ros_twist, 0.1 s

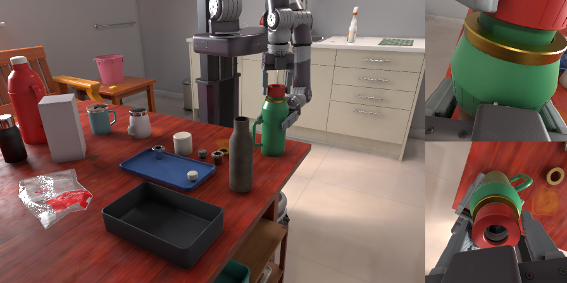R 358 -281 973, 0 0 -100, -70 -72 0, 69. L 360 -299 862, 3 -98 -22, -100 -3 0, 86. Base. Camera 894 -1172 1252, -62 66 -41, 74 67 -3

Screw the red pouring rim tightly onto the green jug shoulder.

right_twist: {linear: {x: 0.000, y: 0.000, z: 0.000}, angular: {x: -0.03, y: 0.01, z: 2.29}}
right_gripper: {position: 0.069}
left_twist: {linear: {x: 0.000, y: 0.000, z: 0.000}, angular: {x: 0.00, y: 0.00, z: 0.00}}
left_gripper: {position: 0.073}
cmd_vel: {linear: {x: 0.000, y: 0.000}, angular: {z: 0.00}}
